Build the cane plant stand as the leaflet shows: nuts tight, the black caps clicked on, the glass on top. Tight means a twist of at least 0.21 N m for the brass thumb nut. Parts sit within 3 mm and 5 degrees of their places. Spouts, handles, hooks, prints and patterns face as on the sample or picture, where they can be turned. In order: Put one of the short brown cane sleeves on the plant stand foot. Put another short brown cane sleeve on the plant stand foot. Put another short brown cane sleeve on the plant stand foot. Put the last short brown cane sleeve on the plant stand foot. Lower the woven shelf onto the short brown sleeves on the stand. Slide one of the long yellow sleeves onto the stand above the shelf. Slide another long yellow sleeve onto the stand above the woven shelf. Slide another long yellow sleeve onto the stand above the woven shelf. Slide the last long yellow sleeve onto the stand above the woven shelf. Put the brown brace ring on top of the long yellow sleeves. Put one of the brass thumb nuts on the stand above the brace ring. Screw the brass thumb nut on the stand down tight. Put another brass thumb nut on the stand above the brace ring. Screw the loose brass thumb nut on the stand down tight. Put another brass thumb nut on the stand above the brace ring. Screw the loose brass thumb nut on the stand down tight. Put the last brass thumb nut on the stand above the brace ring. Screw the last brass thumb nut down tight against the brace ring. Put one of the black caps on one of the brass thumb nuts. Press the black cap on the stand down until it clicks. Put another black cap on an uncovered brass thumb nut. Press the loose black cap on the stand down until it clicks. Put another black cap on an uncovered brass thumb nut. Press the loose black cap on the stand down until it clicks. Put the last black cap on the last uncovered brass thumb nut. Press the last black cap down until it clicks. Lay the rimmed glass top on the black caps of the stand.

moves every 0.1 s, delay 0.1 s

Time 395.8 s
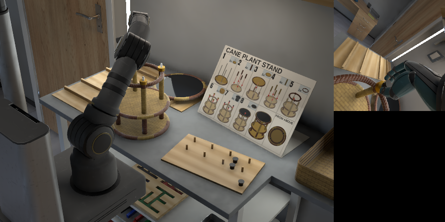C532 R470680646506599509471493595022t512521604i518556606m503557606e477628539

R501497500497500502500m501500499
R502492501493500505500
R502488501491500506500
R502485501492500505500
R502486498
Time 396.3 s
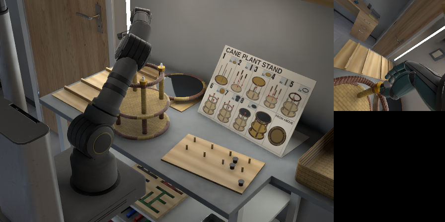C532 R470678646501600502471499596023t512521604i518557606m504557605e477630543

R502489495
R504493492
R505497490
R505499490
R504502492
